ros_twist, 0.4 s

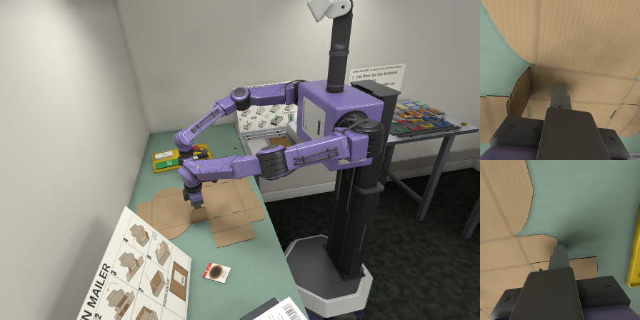R 645 -230 827, 0 1 -100, 9 -100 -1, 0. L 623 21 823, 1 -14 -99, 9 -99 14, 0. Base. Camera 554 898 1555, -12 -85 -51, -98 18 -7

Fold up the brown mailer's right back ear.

right_twist: {linear: {x: 0.001, y: -0.007, z: -0.017}, angular: {x: 0.00, y: 0.00, z: 0.00}}
right_gripper: {position: 0.000}
left_twist: {linear: {x: 0.000, y: 0.000, z: -0.011}, angular: {x: 0.00, y: 0.00, z: 0.00}}
left_gripper: {position: 0.000}
cmd_vel: {linear: {x: 0.000, y: 0.000}, angular: {z: 0.000}}
